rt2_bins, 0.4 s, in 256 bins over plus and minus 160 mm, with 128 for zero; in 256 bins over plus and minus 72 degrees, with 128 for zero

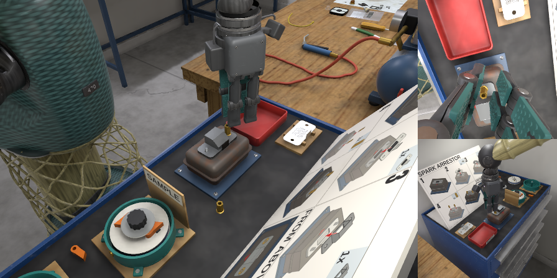R 719 -111 108, 1 0 -100, 70 -71 1, 19. Camera 894 -516 438, -38 64 -67, 88 47 -5

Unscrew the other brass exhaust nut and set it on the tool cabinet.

0 124 130 127 128 128 162 211
